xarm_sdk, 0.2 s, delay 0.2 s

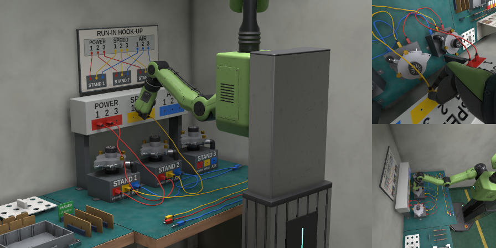R 739 -118 268, 66 -43 -62, -11 75 -65, 0, tips 17 36 124, 16 58 126, 6 45 63, -10 43 56. Base. Camera -1167 1240 733, 76 -62 -21, -64 -77 -1
arm.set_servo_cartesian([738.6, -118.3, 267.5, -133.6, 26.6, -146.4])
arm.set_gripper_position(0)
arm.move_thumb(16.8, 36.3, 124.1)
arm.move_index(16.2, 57.9, 125.6)
arm.move_middle(6.4, 44.9, 62.5)
arm.move_ring(-10.0, 43.5, 55.5)
base.move(0.0, 0.0, 0.0)

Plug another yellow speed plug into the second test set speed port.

arm.set_servo_cartesian([732.4, -119.1, 267.2, -133.6, 26.6, -146.4])
arm.set_gripper_position(3)
arm.move_thumb(15.7, 47.3, 120.0)
arm.move_index(17.7, 45.0, 120.5)
arm.move_middle(6.3, 44.9, 63.3)
arm.move_ring(-10.0, 43.6, 55.6)
